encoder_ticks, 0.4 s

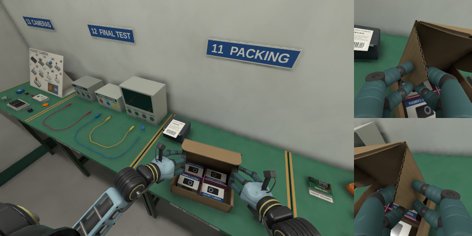R joints -20 24 -18 136 -163 42 -73, 442 -91 144, 78 47 -41, 39 -88 -27, 0, tips 19 -9 131, 19 5 129, -19 6 129, -19 -8 131. L joints -25 18 -13 138 -164 43 -79, 438 111 144, 81 -42 -42, -33 -91 26, 0, tips 19 7 132, 19 -6 130, -19 -6 130, -19 8 131. Torso joints 728. Base. Camera 131 26 635, 71 24 -67, 32 -95 0
1822,2325,1845,3592,188,2526,1215,0,19,-9,131,19,5,129,-19,6,129,-19,-8,131,1761,2257,1900,3616,184,2538,1153,0,19,7,132,19,-6,130,-19,-6,130,-19,8,131,728,0,0,2048

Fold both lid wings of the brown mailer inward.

1704,2338,1842,3503,217,2174,1030,0,19,8,122,19,-16,117,-19,-14,117,-19,16,117,1654,2302,1881,3520,242,2164,973,0,19,-11,122,19,14,120,-19,17,117,-19,-17,116,728,0,0,2048
